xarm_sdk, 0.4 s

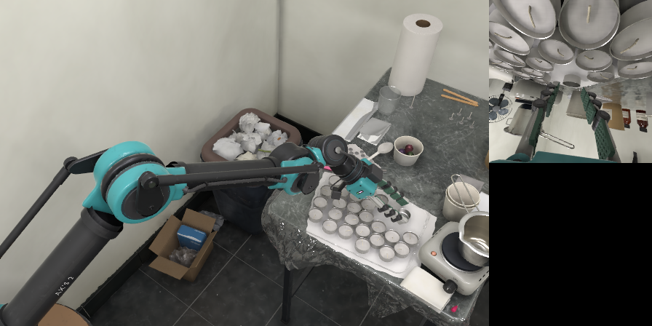R 1040 -493 39, 28 -72 -63, 93 36 0, 46. Camera 292 -620 993, 51 42 -75, 60 -80 -4
arm.set_servo_cartesian([1039.7, -493.3, 38.9, 179.6, 50.9, 110.7])
arm.set_gripper_position(338)

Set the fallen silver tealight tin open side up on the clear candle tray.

arm.set_servo_cartesian([1032.0, -472.6, 99.8, 179.6, 51.1, 110.6])
arm.set_gripper_position(631)
